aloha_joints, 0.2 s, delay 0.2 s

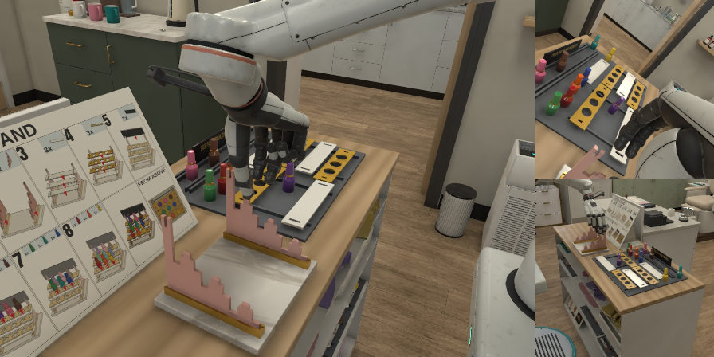R joints -27 21 91 -70 109 89, 581 106 153, 1 -5 -100, -1 -100 5, 38, tips 21 37 176, 33 96 178, 9 96 178, -14 57 92, -30 55 84. Torso joints 450. Base. Camera 299 673 509, 36 -79 -49, -90 -44 4
[-0.466, 0.358, 1.580, -1.218, 1.900, 1.561, 0.28, 0.021, 0.037, 0.176, 0.033, 0.096, 0.178, 0.009, 0.096, 0.178, -0.014, 0.057, 0.092, -0.030, 0.055, 0.084, 0.450, 0.000, 0.000, 0.000]

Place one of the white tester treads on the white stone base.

[-0.446, 0.189, 1.820, -1.181, 1.595, 1.517, 0.37, 0.022, 0.030, 0.176, 0.033, 0.103, 0.178, 0.009, 0.103, 0.178, -0.014, 0.057, 0.094, -0.030, 0.056, 0.084, 0.450, 0.000, 0.000, 0.000]
